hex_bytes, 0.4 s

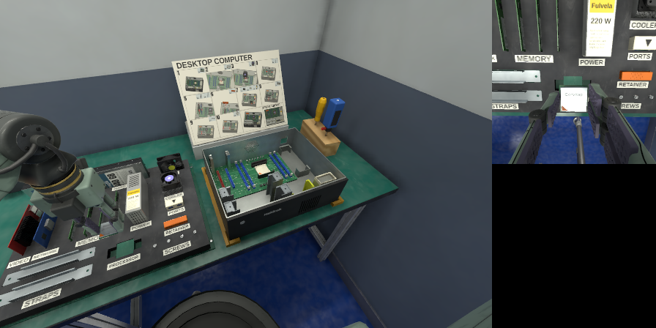R -319 405 223, -1 100 2, 93 0 37, 39. Base. Camera 513, 0 69 72, 100 0 0

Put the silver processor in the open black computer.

A098A961D6EEAD06ECC8A800800800
